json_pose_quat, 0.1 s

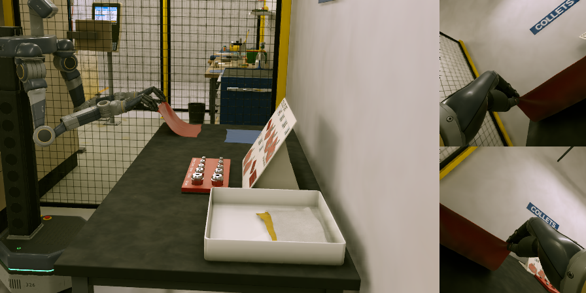R 618 -99 127, 88 6 -47, 47 3 88, 0, tips 15 43 125, 23 52 126, 4 50 125, -13 47 122, -27 49 109. L 620 122 129, 88 -8 -46, -46 4 -89, 0, tips 16 -41 125, 22 -51 126, 4 -48 126, -13 -47 121, -27 -49 109. Base. Camera 995 -2240 554, -3 96 -27, 100 4 2
{"right": {"position": [0.618, -0.099, 0.127], "rotation": [0.349, 0.586, 0.626, 0.379], "gripper": 0.000, "thumb": [0.015, 0.043, 0.125], "index": [0.023, 0.052, 0.126], "middle": [0.004, 0.050, 0.125], "ring": [-0.013, 0.047, 0.122], "little": [-0.027, 0.049, 0.109]}, "left": {"position": [0.620, 0.122, 0.129], "rotation": [0.348, -0.578, 0.631, -0.384], "gripper": 0.000, "thumb": [0.016, -0.041, 0.125], "index": [0.022, -0.051, 0.126], "middle": [0.004, -0.048, 0.126], "ring": [-0.013, -0.047, 0.121], "little": [-0.027, -0.049, 0.109]}, "base": [0.000, 0.000, 0.000]}

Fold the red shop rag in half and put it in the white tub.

{"right": {"position": [0.622, -0.100, 0.156], "rotation": [0.328, 0.598, 0.639, 0.356], "thumb": [0.017, 0.060, 0.119], "index": [0.021, 0.041, 0.122], "middle": [0.004, 0.047, 0.123], "little": [-0.027, 0.050, 0.109]}, "left": {"position": [0.625, 0.118, 0.156], "rotation": [0.326, -0.590, 0.646, -0.358], "thumb": [0.016, -0.058, 0.119], "index": [0.020, -0.041, 0.122], "middle": [0.005, -0.043, 0.124]}}
